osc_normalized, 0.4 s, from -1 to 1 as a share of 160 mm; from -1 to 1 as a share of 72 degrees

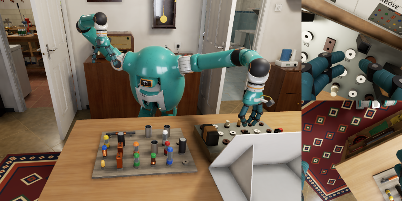R 301 -219 314, 0 0 -100, 0 100 0, 126, tips 0 -75 146, 12 74 147, -12 74 147. L 493 575 169, -1 2 -100, 72 -70 -2, 20, tips 0 19 145, 12 -18 147, -12 -18 147. Base. Camera 1334 443 610, -86 -31 -41, -34 94 0

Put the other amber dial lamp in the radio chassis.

[0.000, 0.000, 0.000, 0.000, 0.000, 0.000, -1.00, 0.000, 0.000, 0.000, 0.000, 0.000, 0.000, 0.000, 0.000, 0.000, 0.206, -0.293, -0.024, -0.003, -0.005, 0.224, 0.67, 0.000, 0.000, 0.000, 0.000, 0.000, 0.000, 0.000, 0.000, 0.000, 0.000, 0.000, 0.000]
